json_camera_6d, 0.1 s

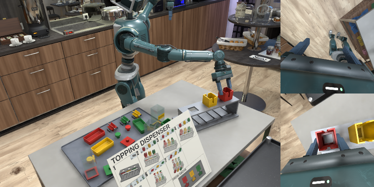R 489 -11 1287, 24 97 7, -91 25 -33, 55. L 250 -629 1849, 6 86 50, -18 50 -84, 110. Base. Camera 831, -6 -86 -50
{"right": {"position": [0.489, -0.011, 1.287], "rotation": [0.340, -0.018, -0.940, -0.910, 0.245, -0.334], "gripper": 0.055}, "left": {"position": [0.250, -0.629, 1.849], "rotation": [0.982, 0.041, -0.185, -0.180, 0.504, -0.845], "gripper": 0.110}, "base": [0.000, 0.000, 0.000]}

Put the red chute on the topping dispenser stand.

{"right": {"position": [0.489, -0.006, 1.290], "rotation": [0.339, -0.018, -0.941, -0.910, 0.245, -0.333], "gripper": 0.051}, "left": {"position": [0.250, -0.629, 1.849], "rotation": [0.982, 0.041, -0.185, -0.180, 0.504, -0.845], "gripper": 0.110}, "base": [0.000, 0.000, 0.000]}
